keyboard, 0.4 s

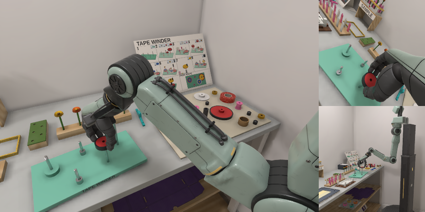R -162 373 395, 0 100 0, -77 0 64, 44, tips 20 25 148, 31 88 150, 8 89 149, -13 51 68. Base. Camera 483, 0 54 84, 100 0 0

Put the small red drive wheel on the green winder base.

> f9 x15
